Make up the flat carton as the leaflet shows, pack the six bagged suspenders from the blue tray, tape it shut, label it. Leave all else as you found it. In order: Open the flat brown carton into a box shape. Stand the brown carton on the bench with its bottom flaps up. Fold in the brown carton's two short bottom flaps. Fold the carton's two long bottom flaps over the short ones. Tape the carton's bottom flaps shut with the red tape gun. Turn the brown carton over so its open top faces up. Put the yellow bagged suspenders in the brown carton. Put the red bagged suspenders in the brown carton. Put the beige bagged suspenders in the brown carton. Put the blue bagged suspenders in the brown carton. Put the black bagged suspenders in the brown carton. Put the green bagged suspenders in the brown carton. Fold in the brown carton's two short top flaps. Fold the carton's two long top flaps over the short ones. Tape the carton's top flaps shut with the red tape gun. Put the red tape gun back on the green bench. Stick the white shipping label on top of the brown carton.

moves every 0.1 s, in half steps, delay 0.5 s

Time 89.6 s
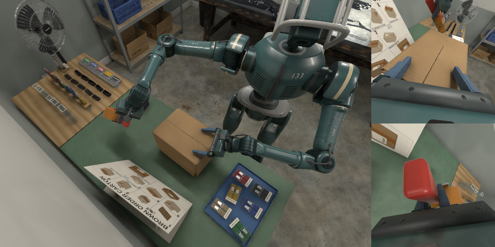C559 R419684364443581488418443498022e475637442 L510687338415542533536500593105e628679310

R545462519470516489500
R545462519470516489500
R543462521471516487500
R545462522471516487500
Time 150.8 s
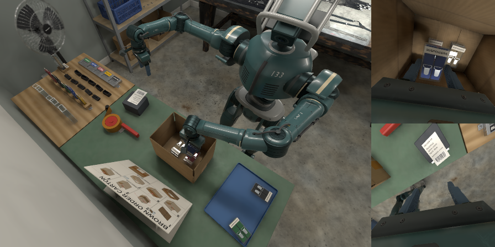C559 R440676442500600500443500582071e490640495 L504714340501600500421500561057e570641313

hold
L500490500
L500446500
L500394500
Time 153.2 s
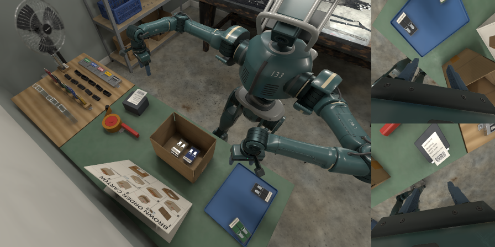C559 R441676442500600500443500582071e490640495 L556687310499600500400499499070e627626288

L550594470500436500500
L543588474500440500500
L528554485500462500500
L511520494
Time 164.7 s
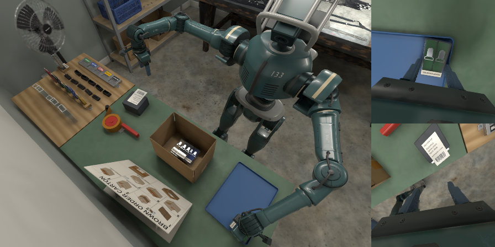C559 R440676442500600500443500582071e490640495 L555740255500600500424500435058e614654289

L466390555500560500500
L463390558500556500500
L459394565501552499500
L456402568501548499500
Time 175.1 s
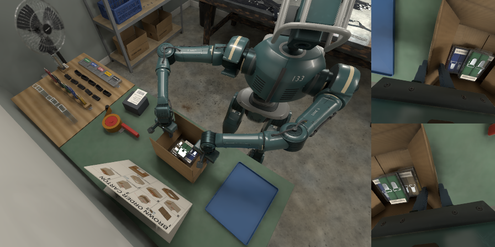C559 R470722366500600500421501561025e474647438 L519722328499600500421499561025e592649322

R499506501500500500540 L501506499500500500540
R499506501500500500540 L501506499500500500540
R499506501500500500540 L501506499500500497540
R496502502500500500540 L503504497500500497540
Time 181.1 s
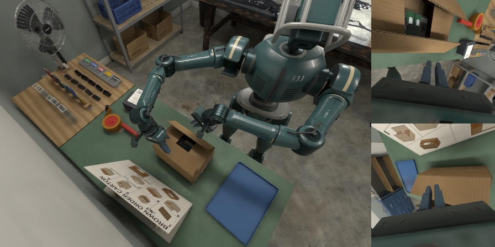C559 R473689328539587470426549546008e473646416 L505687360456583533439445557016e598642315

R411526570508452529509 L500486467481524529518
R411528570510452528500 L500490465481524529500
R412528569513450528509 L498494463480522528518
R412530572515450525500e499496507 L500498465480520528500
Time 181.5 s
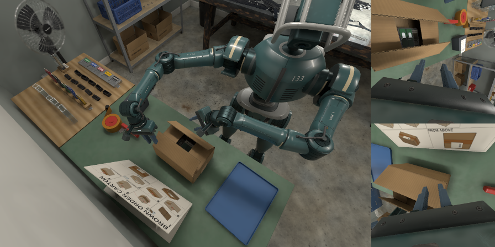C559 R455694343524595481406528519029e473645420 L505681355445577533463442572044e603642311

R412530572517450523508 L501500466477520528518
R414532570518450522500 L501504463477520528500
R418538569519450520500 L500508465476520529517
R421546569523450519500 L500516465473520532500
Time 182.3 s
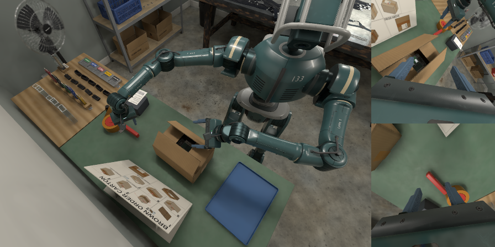C559 R418706373492600506412496452058e473645425 L505679341427560533510462592098e615650303

hold
hold
hold
hold
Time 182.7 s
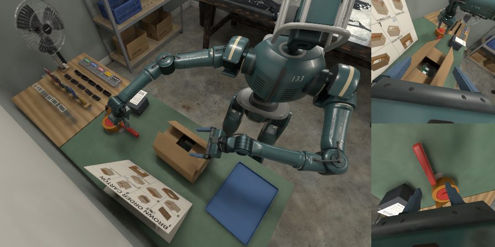C559 R405718385476595518435498424058e473649424 L505684334418548531530490595105e622659302

hold
R499510501507500510500 L500532500
R497522503515500522500 L500564500
R497528503520500529500 L500574500
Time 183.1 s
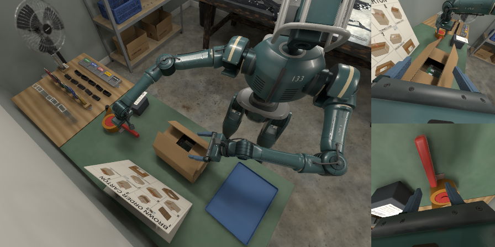C559 R404723386472594520441500419058e473652424 L505686332416544531535500594105e624663302

R497526506521500527497 L500562500
R497530506518500525500 L500554500
R499534504515500522490 L500556500500500500500
R499538501512500516500 L500552497
R497540503510500512494 L501548499
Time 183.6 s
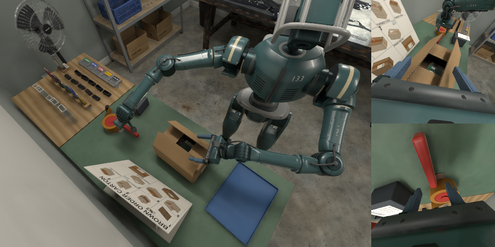C559 R404725386463589527441500419058e473652424 L505694332416544531535500594105e625667303

R497538503509500511500 L500542497
R497530500507500510500 L501540499
R499518499 L501532499
hold
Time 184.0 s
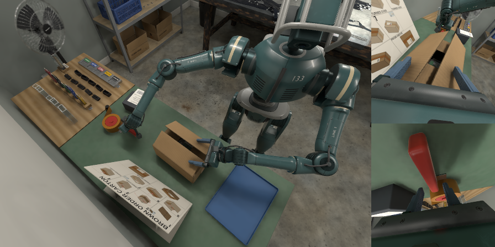C559 R404731388450578536441500419048e474656420 L505703332415543531535500594105e625673306

hold
R499502499500500500460
R499502499500500500460
R499502499500500500460
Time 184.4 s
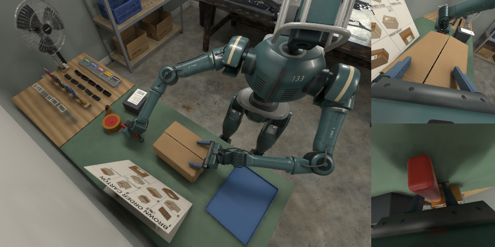C559 R403738388443571542441500419042e476661415 L505709332415542531535500594105e625677307

hold
hold
hold
hold
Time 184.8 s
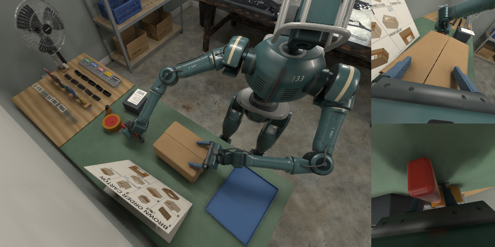C559 R403739388443570542441500419035e476662414 L505709332415542531534501594105e625678308

hold
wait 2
R497502500
hold
hold
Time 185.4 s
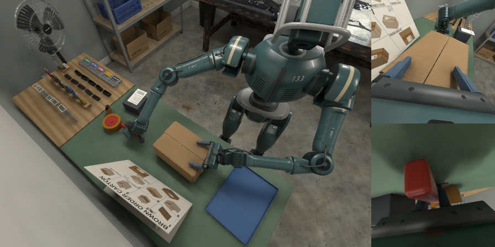C559 R403739388443571542441500419022e476662414 L505709332415542531534500594105e625678308

hold
R499470499
R498440496497502500500
R494430486490506505500
R496442472482508508500
R494456459475510510500
R494464454471514511500
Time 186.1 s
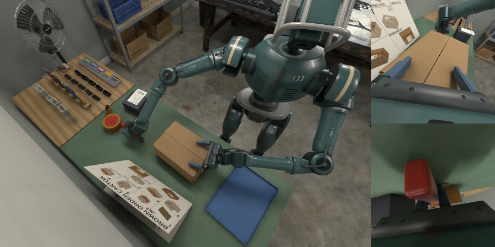C559 R403738388443571542441500419022e476662414 L505709332415542531534500594105e625678308

R495470452468516511500
R498470452468514511500e497484497
R501466455468514511500
R505464456466516510500
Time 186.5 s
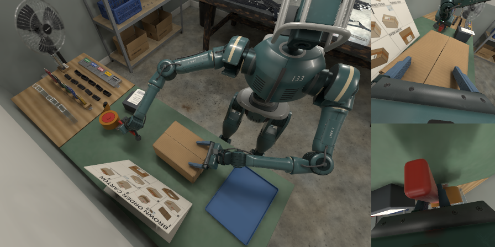C559 R403727385444573538438493422022e474655419 L505709332415542531534500594105e625678308

R508464459466516507500
R511462461468516506500
R515460465468516506500
R520458469466516504500
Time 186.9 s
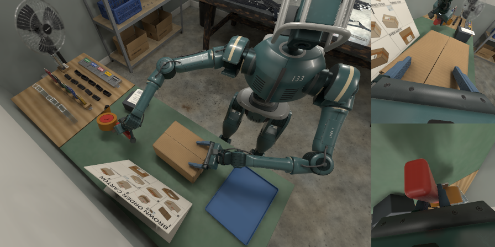C559 R402720375442577525431469434022e474652419 L505709332415542531534500594105e625678308

R524458473468516503500
R527458479469516501500
R530458485467516500500
R532460489466516499500
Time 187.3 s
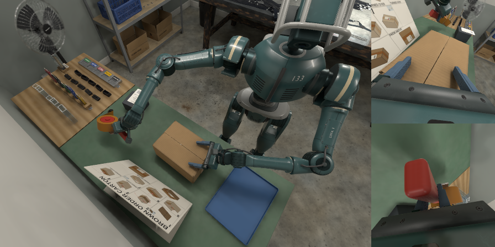C559 R404712366441580512425452453022e473650422 L505709332415542531534500594105e625678308

R535462494467516497500
R537464498469516496500
R538466503470518494500
R540466504470518494500
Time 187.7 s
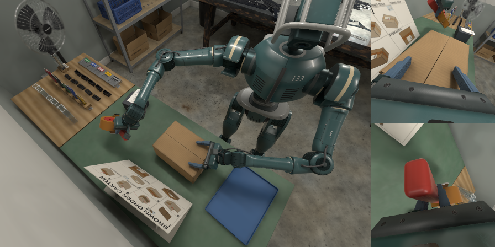C559 R409705362441581501422444473022e473647428 L505709332415542531534500594105e625678308

R540466507469516493500
R540468510469516493500
R540470512470516491500
R540472512468516490500
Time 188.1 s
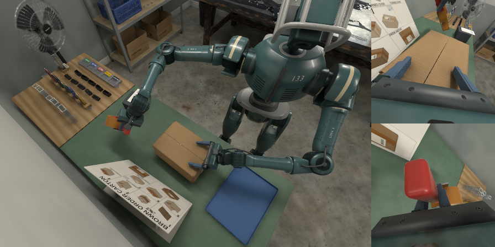C559 R418696360444581486418443500022e473645437 L505709332415542531534500594105e625678308

R540472515470516489500
R540474518471516487500
R540472518471514487500
R540474518470514486500
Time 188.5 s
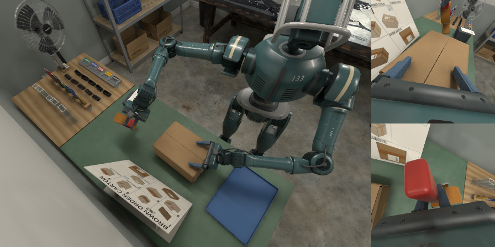C559 R426689362446580474416451524022e476644448 L505709332415542531534500594105e625678308

R540474518471516484500
R539476520472516483500
R539476520472514483500
R536480520474512484500e530504547
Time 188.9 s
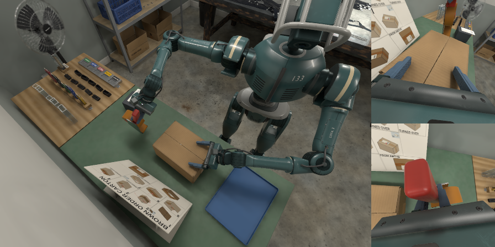C559 R435684366450577461416467543022e479643458 L505709332415542531534500594105e625678308

R523488513484508491500e520506529
Re506504508
hold
hold
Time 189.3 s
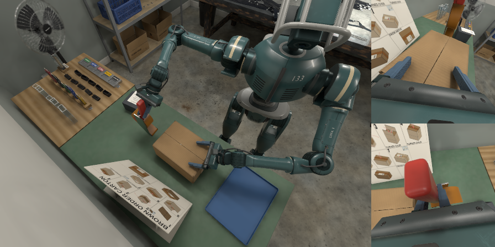C559 R443679369454574451418486556022e485642469 L505709332415542531534500594105e625678308

R500498500
hold
hold
R499498499500500500500
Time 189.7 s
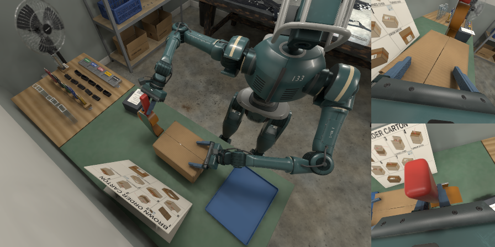C559 R448677372456571445421500562022e490643475 L505709332415542531534500594105e625678308

R508500494 L504520498
R522502485 L503524497500502494500
R534502477500502500500 L503526497500504494500
R537502474 L501526499
R529502478500502500500
hold
R507500493
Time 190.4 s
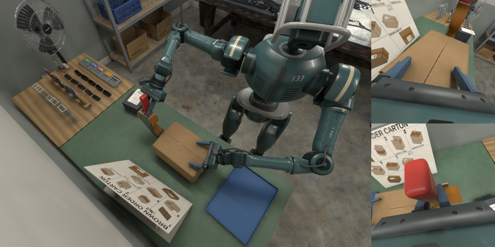C559 R449677371456571445421500562022e489643475 L505710332415542531534500594105e625678308

hold
hold
R514484488500500500500
R523470481506500505500
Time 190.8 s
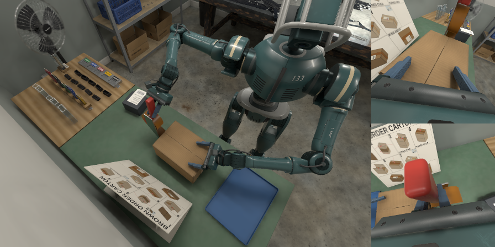C559 R455677368455571446422498563022e487643471 L505710332415541533536500593105e625679309

R529462475507500510500
R529464472507498510500
R531468472509498511500
R533472470510500512500
R534472469510500512500
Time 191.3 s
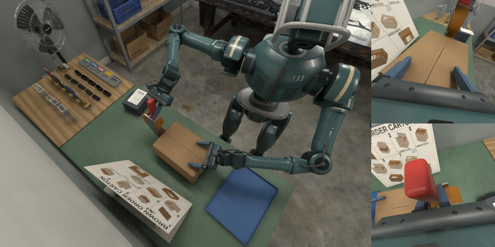C559 R456677367452570447423495563022e486643470 L504710332415541533536500593105e625679309

R533472470510500512500
R530478473507498510500
R527484476506498508500
R526490478506500508500
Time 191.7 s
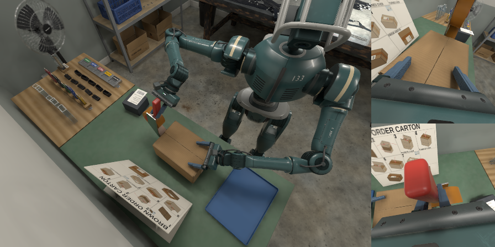C559 R461669362445569454424480562022e480642461 L504710332415541533536500593105e625679309

R523490478507500510500
R520494481507500510500e494488454
R518498484506500508500
R516500485507500510500
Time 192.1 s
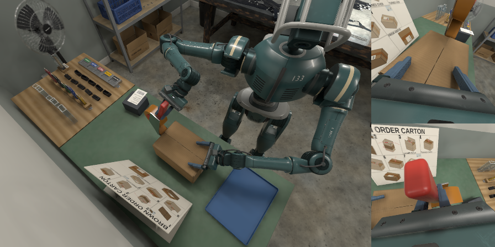C559 R467664357436566461428465559022e475641447 L504710332415541533536500593105e625679309

R516502485509498508500
R516502482509500508500
R515504484506500508500
R518506484506500508500
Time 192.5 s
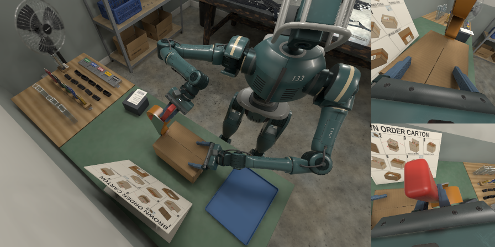C559 R473662353432564464430457557022e473640437 L504710332415541533536500593105e625679309

R516508485507500507500
R515508487506500505500
R512510487505500507500
R512512487505500507500
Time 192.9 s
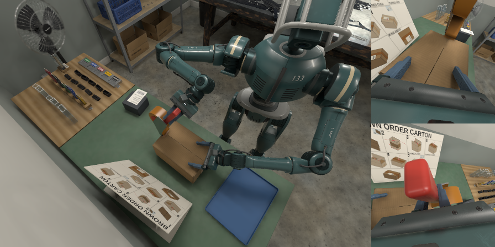C559 R476662350428562467433451555022e473639428 L504710332415541533536500593105e625679309

R511514488504500504500e502492477
R507510493
R501508496
hold
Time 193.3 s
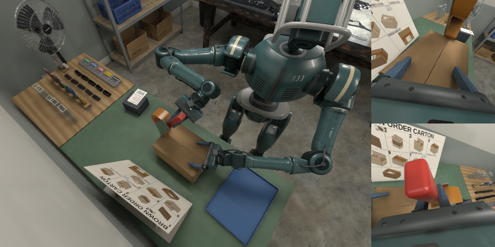C559 R480663347426560469435446553022e473639421 L504710332415541533536500593105e625679309

hold
L503512497
R499508499e499494507 L506498500e499474486
Re500492508 L515496516497494494500e506464479
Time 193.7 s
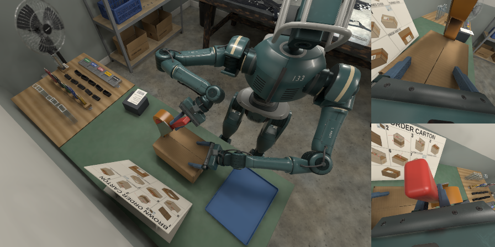C559 R483665345423556471438441551022e474638415 L505710332415541533536500593105e625679309

L526498537498488496500e516476482
L532500554501488499500e527524503
L540500563503486500500e540582534
L545504569500480500500
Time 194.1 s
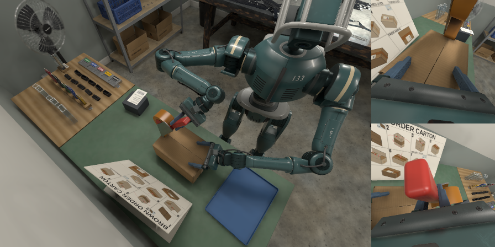C559 R483665345423557472438441551022e474638415 L505710332415542533536500593105e625679308

L544504565499478501500
L536510555500482500500
L524518536500490500500
L511530515
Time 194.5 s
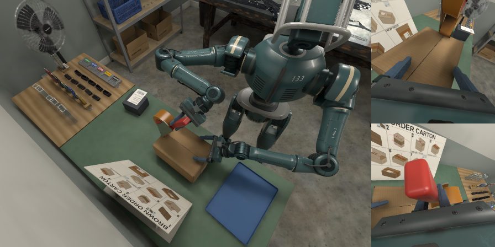C559 R483665345423557472438441551022e474637415 L511709341414544527530500595105e628677306

L501534501
R497508497498500496500
L500532497505498491500
hold
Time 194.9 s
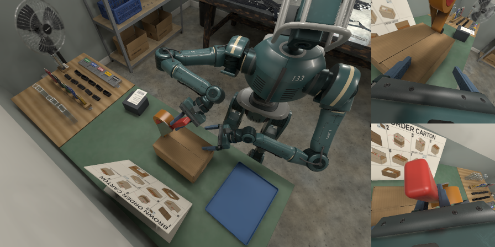C559 R483665345423556471438441551022e474636415 L519709354411543515517500599105e636697318

hold
R505510494 L500532497
R514510485500500497500e502490483 L501534496
R522512479501500499500e506480470
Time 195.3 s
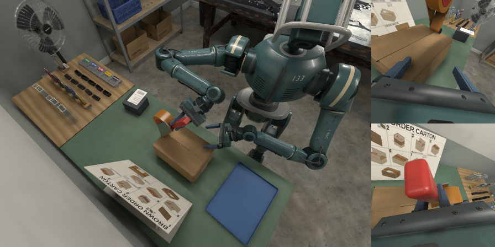C559 R483665345422556472438440551022e474637415 L520710355410540514516504599105e638700321

R526514475501500499500e510474463
R534516469501500499500e518470448
R544516461501500499500e526462437
R548516457501498499500e535458432
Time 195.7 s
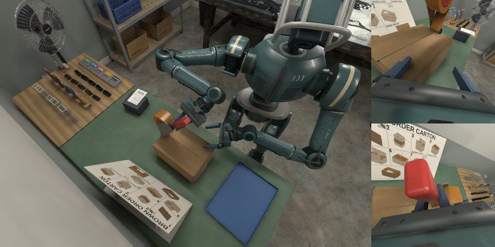C559 R484665345422556472439440551022e474637414 L520710355409540513516504599105e638701322

R549516455501498499500e540458433
R549518455501500499500e548454433 L500534497
R551518457501500499500e554454435
R551518457501500499500e557458441
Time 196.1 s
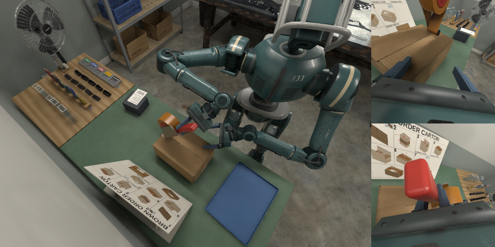C559 R489666340420554474441436549022e477631405 L520710355409540513516504599105e638701322

R549518455501498499500e561460445
R549518455500498497500e566462449
R549518455500500497500e570464453
R551518457500500497500e575468457
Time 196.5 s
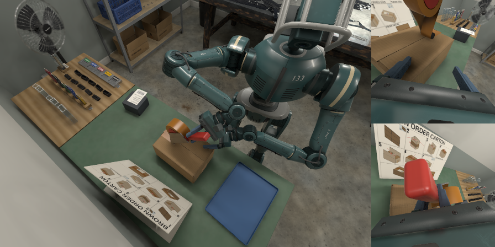C559 R500668331417551476444431546022e486621389 L520710355409540513516505599105e638701322

R551518457500500497500e566484460
R549518455500498497500e555502464
R548520457500498497500e557504465
R548520457500500497500e564500469
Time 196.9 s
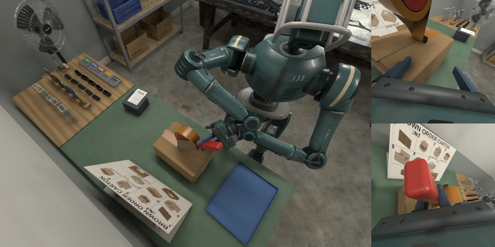C559 R509669324415548477447427544022e500612376 L520710355409540513516505599105e638701322

R551518457498500496500e560508471
R552518455498498496500e550522472
R549518455498498496500e546526474
R546518458e542526478
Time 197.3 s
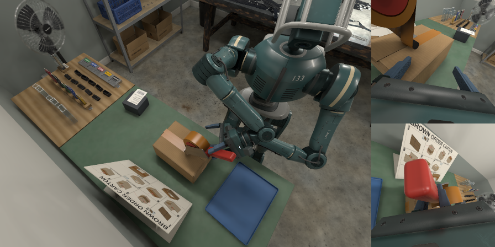C559 R519671315413545479451423541022e516609366 L520710355409540513516505599105e638701322

R545514460497500492500e537522483
R544514461
R539512463e525526488
R535514467495498490500e521528489
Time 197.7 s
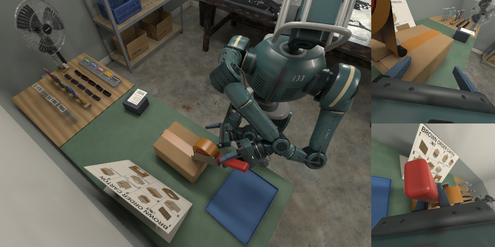C559 R530673307411541481454420538022e530611359 L520710355409540513516505599105e638701322

R527516471
R508512488
R493514505
R478512515
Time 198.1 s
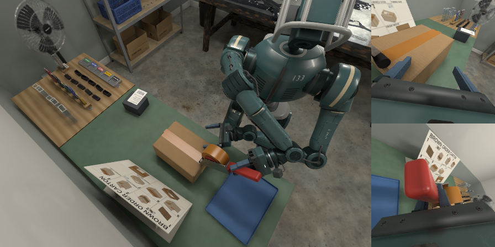C559 R540674299410540482456418537022e541616354 L520710355409540513516505599105e638701322

R472506518
R481502512
hold
hold
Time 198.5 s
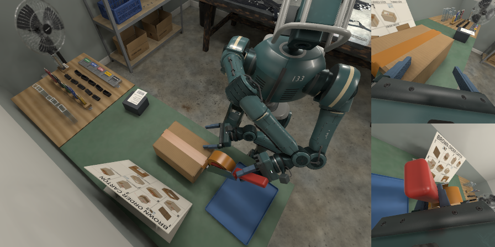C559 R545676294412544480452421539022e544621352 L520710355409540513516504599105e638701322

R492504503
R489512506
R489524506
R490534505
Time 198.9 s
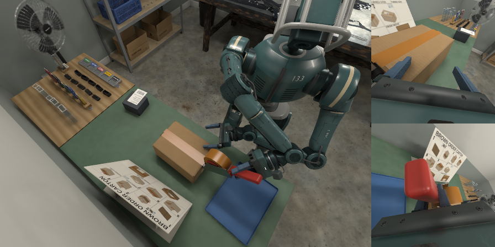C559 R541678297413544479451422539022e540620353 L520710355409540513516504599105e638701322

R490536505506502505500
R486528506503502503500
R475506515497502497500
R467486524491502489500
